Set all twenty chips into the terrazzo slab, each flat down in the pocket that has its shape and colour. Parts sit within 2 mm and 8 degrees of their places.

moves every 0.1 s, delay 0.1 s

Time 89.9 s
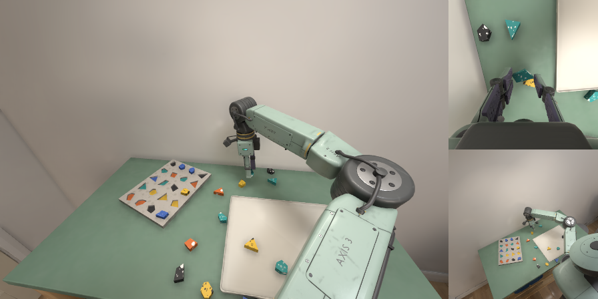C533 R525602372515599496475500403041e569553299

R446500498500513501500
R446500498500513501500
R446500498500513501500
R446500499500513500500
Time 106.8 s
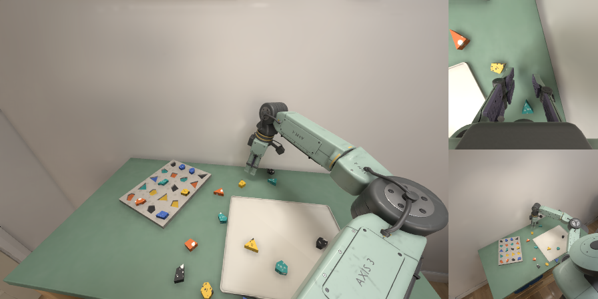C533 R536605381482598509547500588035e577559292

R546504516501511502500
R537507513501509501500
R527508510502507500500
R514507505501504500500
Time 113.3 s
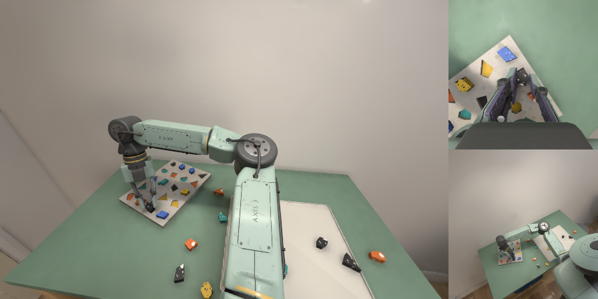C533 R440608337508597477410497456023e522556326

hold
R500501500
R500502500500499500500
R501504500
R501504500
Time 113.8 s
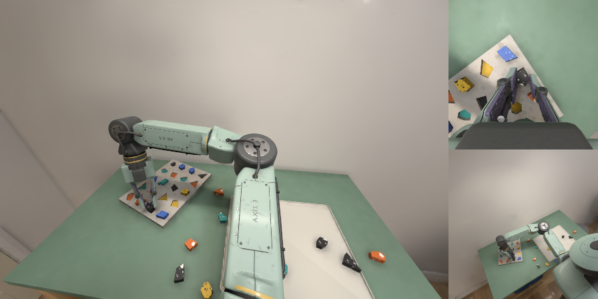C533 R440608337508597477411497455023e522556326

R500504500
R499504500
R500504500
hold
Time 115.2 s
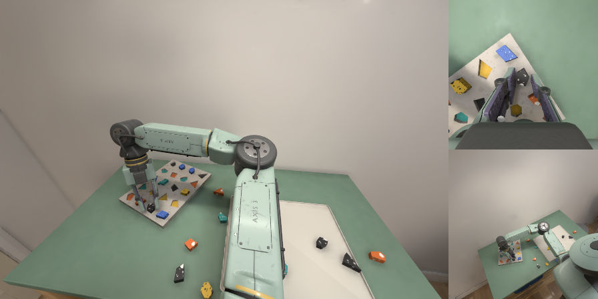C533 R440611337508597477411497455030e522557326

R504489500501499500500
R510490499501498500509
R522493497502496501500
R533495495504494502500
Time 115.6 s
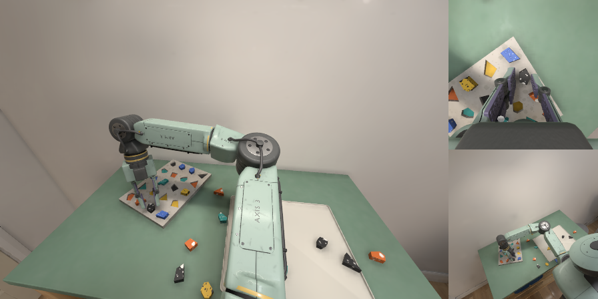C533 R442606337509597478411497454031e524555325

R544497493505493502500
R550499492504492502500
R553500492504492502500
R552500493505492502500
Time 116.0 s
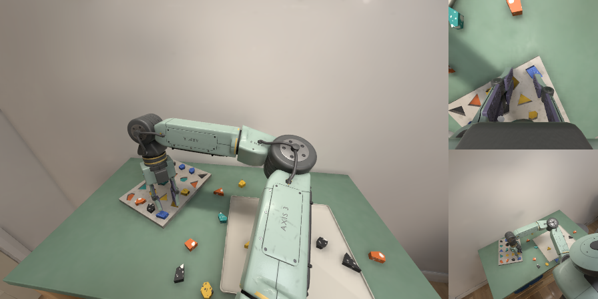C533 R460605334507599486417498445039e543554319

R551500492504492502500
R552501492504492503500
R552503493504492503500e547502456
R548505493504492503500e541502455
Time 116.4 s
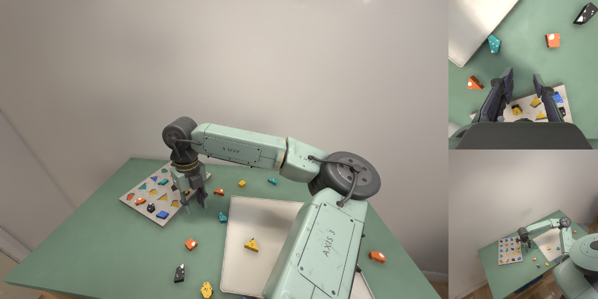C533 R483605331504600494424499435039e565557304

R538507494503493502500
R527510496502495501500
R515509498
R505506499500499500500
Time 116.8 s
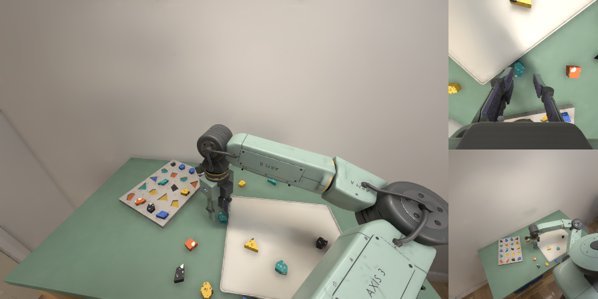C533 R500608328500600500431500427039e580561288

R501503499500500500500
hold
hold
hold
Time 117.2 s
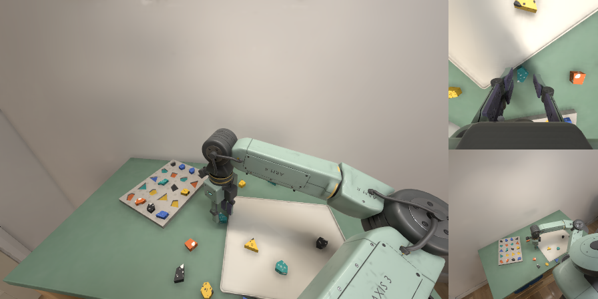C533 R502610328500600500432500427039e581562287

R500504501
R501508501
R500508500
R500507500500500500478
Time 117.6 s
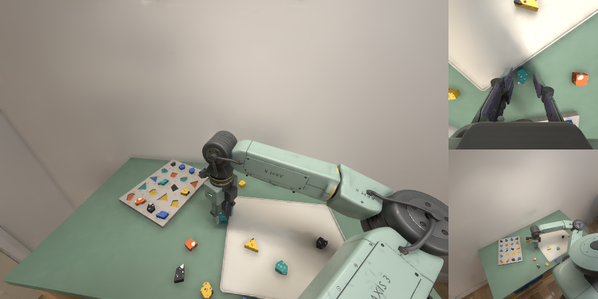C533 R502612328500600500432500427039e581563287

R500505500
hold
hold
R500500500
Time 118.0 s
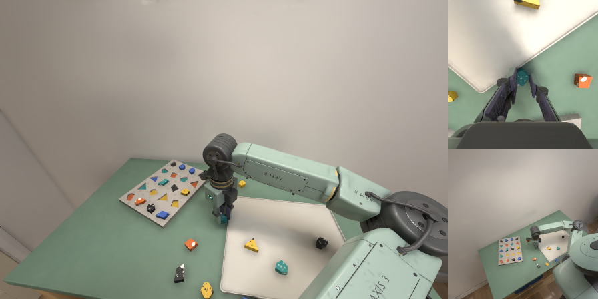C533 R502614328500600500432500427024e581563287

hold
R500500500500500500493
R500499500500500500504
R500490500
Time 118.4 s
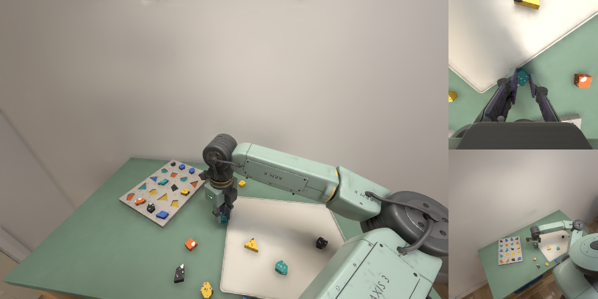C533 R502613328500600500432500427023e581563287

R499481500
R497478502
R493479507
R483485515
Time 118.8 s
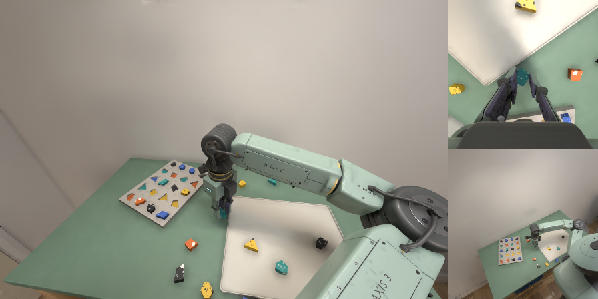C533 R501606329500600500432500427023e580560288

R473491523500499500500
R466496531
R461499535
R459501536501499500500
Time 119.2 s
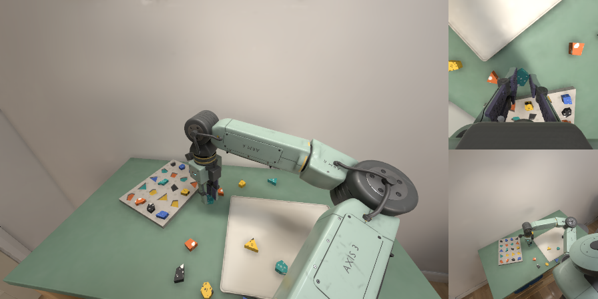C533 R489602340501600499432500427023e570556299

R458500537
R459500537501499501500
R460500536501499501500
R459501537
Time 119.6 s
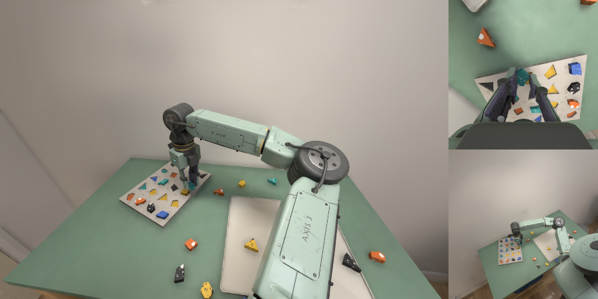C533 R470602356500600499433499426023e552554314

R459501536501499500500
R460500536
R459501537502499501500
R460504536502498501500
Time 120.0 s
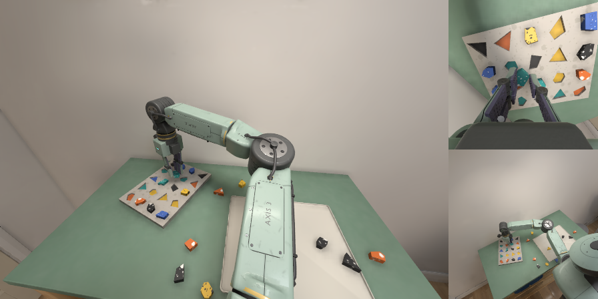C533 R453602372501600498434499425023e530555324

R463507534
R470511527
R480513519
R490511511
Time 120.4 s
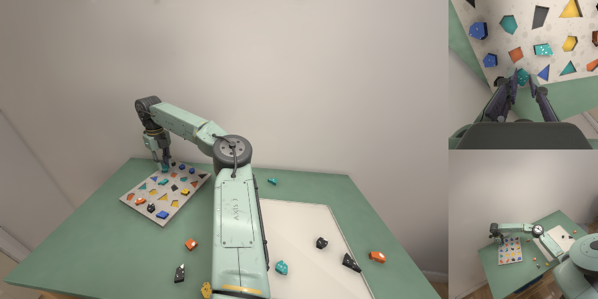C533 R438606384500600499435499424023e508558328

R496508504
R499504501
hold
hold
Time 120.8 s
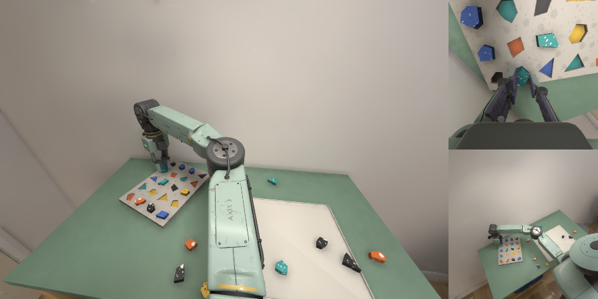C533 R436608386500600500435500424023e504560329

R501501500
R500502500
R500503500500499500500
R500504500
R500505500
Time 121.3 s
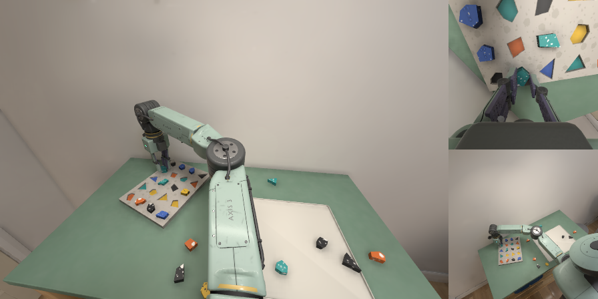C533 R436609386500600500436500423023e505560329

R500505500
R500504500
hold
hold
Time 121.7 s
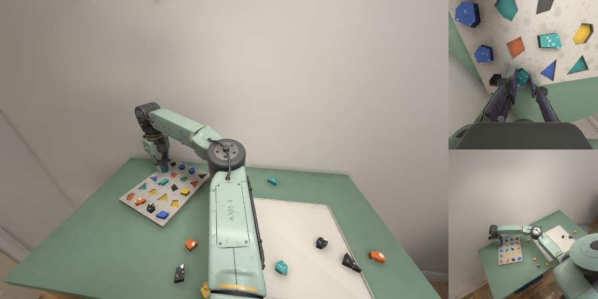C533 R436611386500600500436500423023e505561329

R500501500500500500514
R500501500500500500507
hold
hold
R500499500
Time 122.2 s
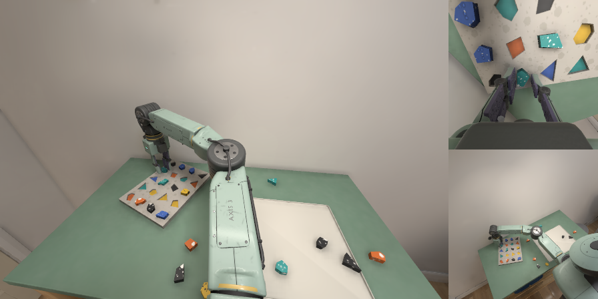C533 R436611386500600500436500423030e505561329

hold
hold
hold
R500495500
R501490500
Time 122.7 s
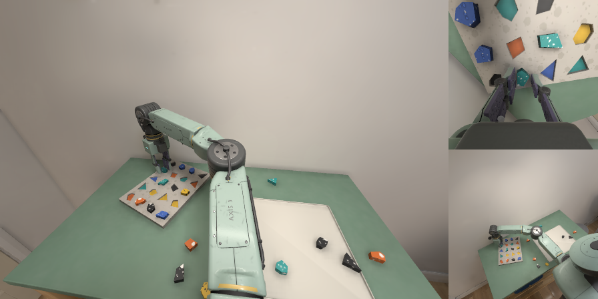C533 R436611386500600500436500423030e505561329

R504488500500499500500
R510489499500498499514
R522492497500496499500
R534495495500493500500
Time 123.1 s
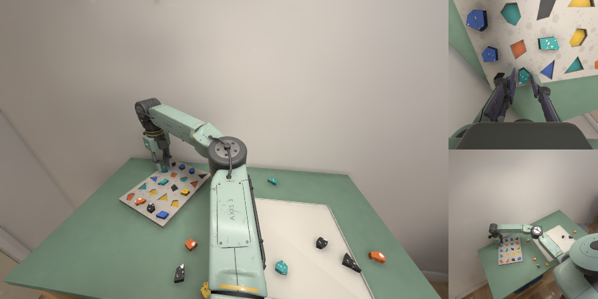C533 R438607386500600500437500422032e506559328

R544498494500491501500
R551499494499490500500
R552499493499490500500
R553500493499491500500e546504488
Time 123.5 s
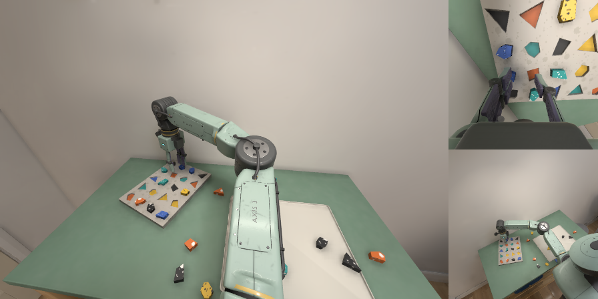C533 R456605384500600501447501415044e524557326

R554500493499491500500
R553501493499490500500
R553500493499490499500
R553500493499490499500
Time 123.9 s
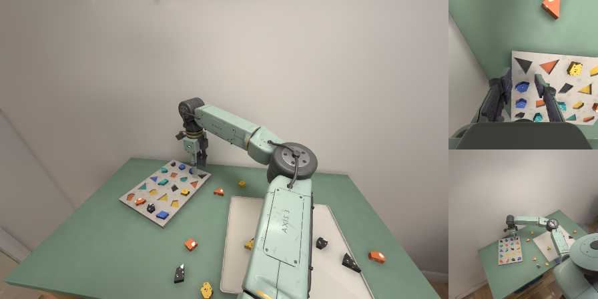C533 R479605381500600500460500408044e544559319

R552500493500490500500
R553500493500491500500
R553500493499491500500
R553500493499490499500
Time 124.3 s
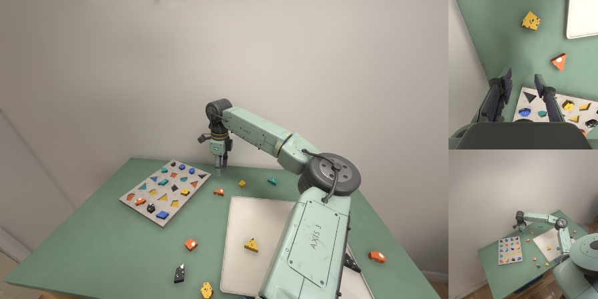C533 R502605378500600501474501403044e560560310

R553500493499490499500
R552500494500491500500
R553500494500491500500e521493473
R553500493500490499500e518491474
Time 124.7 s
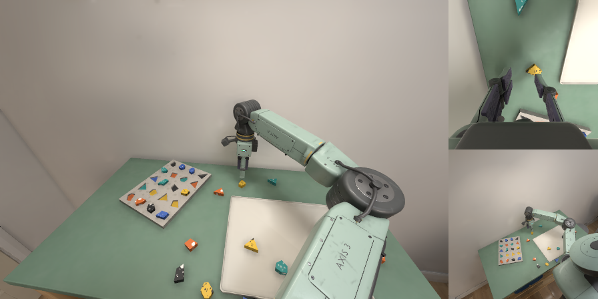C533 R525605375500600500489500401044e572562299

R551501493500490499500e516498478
R547505493499491500500
R539509495499493500500
R527510497500495500500
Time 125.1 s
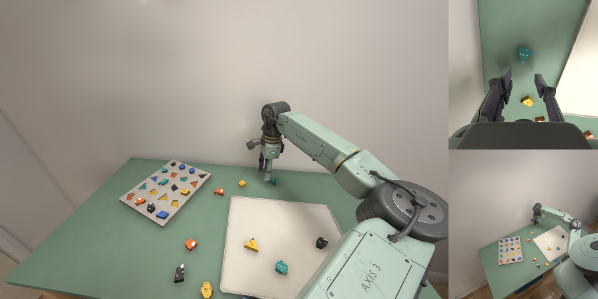C533 R547606372500600500503500400044e579560289

R514509498500497499500
R505506499
hold
hold
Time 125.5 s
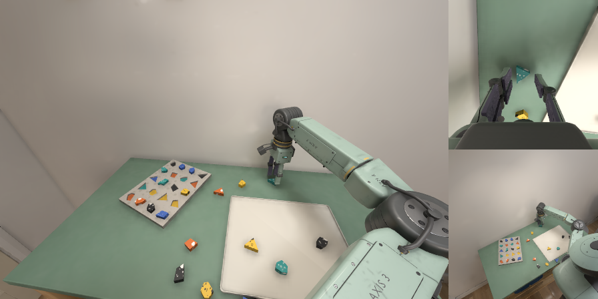C533 R555610371500600500508500400044e582563286

hold
R500505500
R500509500500499500500
R500510500
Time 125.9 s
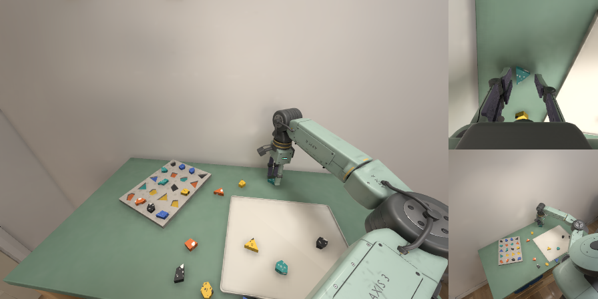C533 R555611371500600500508500400044e582563286

R500509500500500500478
R500506500
hold
hold
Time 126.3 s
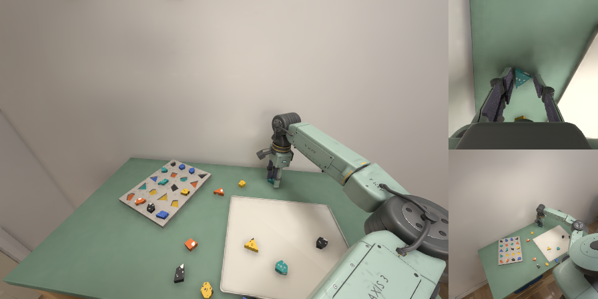C533 R555614371500600500509499400037e582565286

R500500500
hold
hold
R500500500500500500493
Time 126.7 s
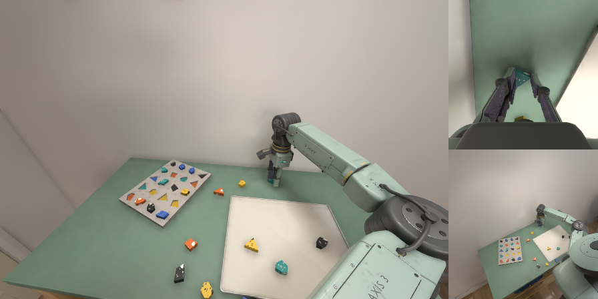C533 R555614371500600500509500400028e582565286

R500500500500500500504
hold
hold
R500490500
R500481500
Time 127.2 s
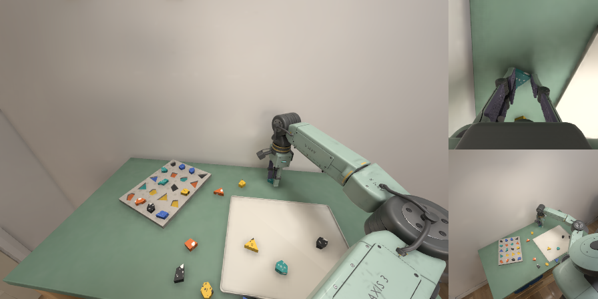C533 R555614371500600500509500400028e582565286

R496477500501501500500
R490479500500503500500
R478484499500507500500
R465491498500510500500
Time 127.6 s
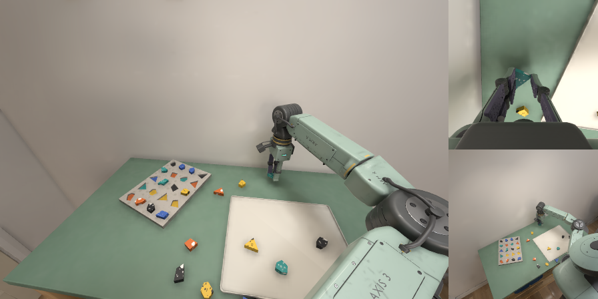C533 R553606371500600500507500400028e581560286

R455497497500512500500
R450499496500513500500
R447500496500514500500
R447500496500514501500
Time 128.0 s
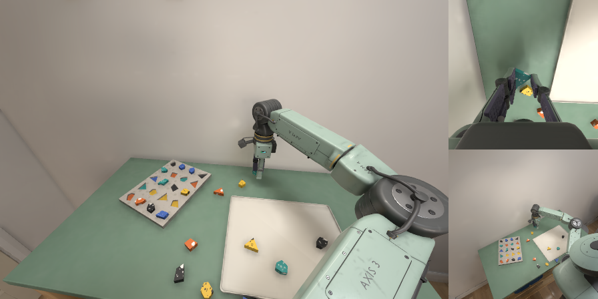C533 R535603369501600500489500401028e577557291

R445500497500514501500
R446500497500514501500
R447500496500514501500
R446500496500514501500
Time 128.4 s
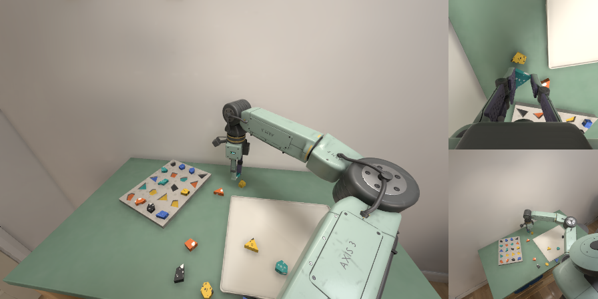C533 R511603368501600500468500405028e569554299

R446500496500514500500
R445500497500514500500
R446500497500514501500
R446499496500514501500
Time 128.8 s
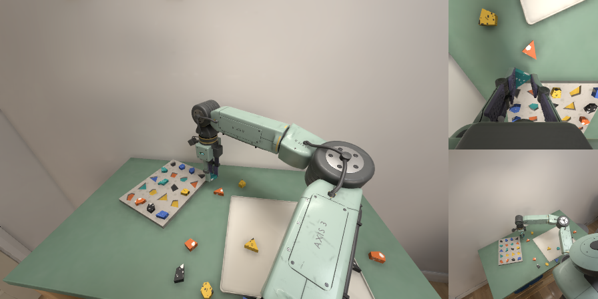C533 R488603366501600500449500414028e557550309

R447500496500514500500
R447500497501514500500
R447500497501514501500
R447500496501514501500e461501515
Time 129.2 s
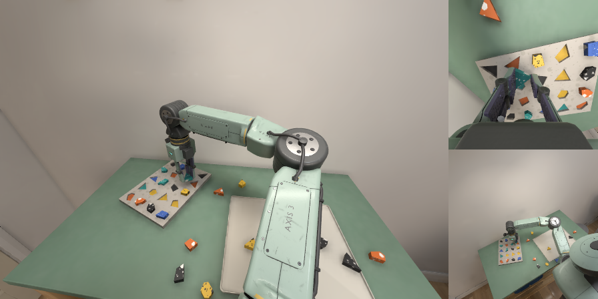C533 R464603365501600500432500427028e540548317

R446500496500514500500e458511517
R446501496500514500500e457512515
R448503497501513500500
R451506497501513501500
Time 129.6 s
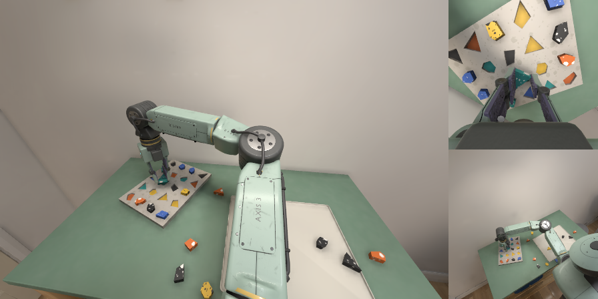C533 R441603363501600499418500443028e521550324

R462510497501511501500
R474513498500508501500
R486511500500504500500
R495507500
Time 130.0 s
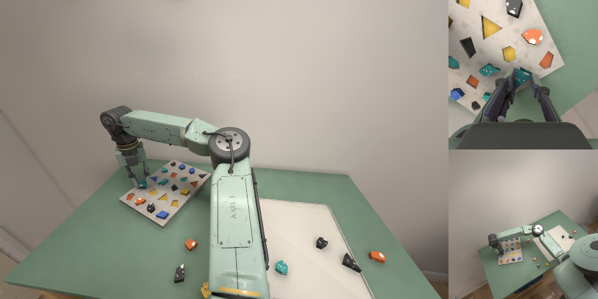C533 R423607362500600500409500458028e506552326

hold
R500501500500500501500
hold
hold
